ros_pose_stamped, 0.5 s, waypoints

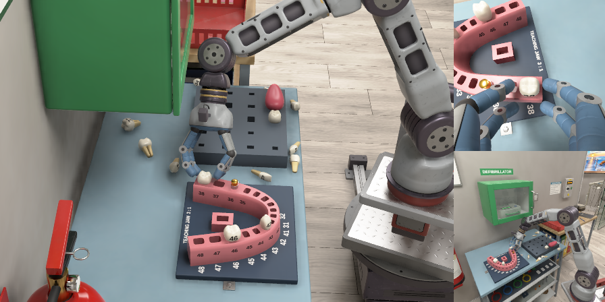R 759 -404 72, 54 17 -83, 22 -97 -5, 38, tips 19 -27 146, 18 26 146, -18 23 146, -18 -23 146. Base. Camera 1925 143 1100, -73 -32 -60, -41 91 3
pose: {position: {x: 0.7589, y: -0.4040, z: 0.0718}, orientation: {x: -0.950, y: -0.098, z: -0.289, w: 0.058}}
gripper: {position: 0.0376}
thumb: {thumb_x: 0.0188, thumb_y: -0.0272, thumb_z: 0.1462}
index: {index_x: 0.0184, index_y: 0.0264, index_z: 0.1463}
middle: {middle_x: -0.0184, middle_y: 0.0233, middle_z: 0.1458}
ring: {ring_x: -0.0184, ring_y: -0.0234, ring_z: 0.1458}
base: {forward: 0.0000, left: 0.0000, turn_left: 0.000}

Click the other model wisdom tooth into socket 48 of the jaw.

pose: {position: {x: 0.6893, y: -0.4344, z: 0.0883}, orientation: {x: -0.962, y: -0.029, z: -0.268, w: 0.035}}
gripper: {position: 0.0410}
thumb: {thumb_x: 0.0188, thumb_y: -0.0290, thumb_z: 0.1462}
index: {index_x: 0.0184, index_y: 0.0284, index_z: 0.1463}
middle: {middle_x: -0.0184, middle_y: 0.0283, middle_z: 0.1468}
ring: {ring_x: -0.0184, ring_y: -0.0284, ring_z: 0.1468}
